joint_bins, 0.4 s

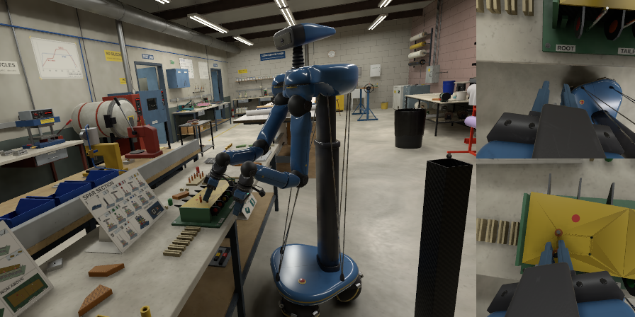R joints -48 43 56 -22 -80 50, 580 223 889, 48 -2 -88, -2 -100 1, 13. L joints 31 -2 120 17 -106 -50, 423 351 860, 31 -14 -94, -43 -90 0, 26. Torso joints 652. Base. Camera 400 1585 1434, 0 -97 -25, -100 2 -9

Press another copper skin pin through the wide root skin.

128 130 115 127 138 132 0 128 129 126 128 128 128 71 127 128 128 128
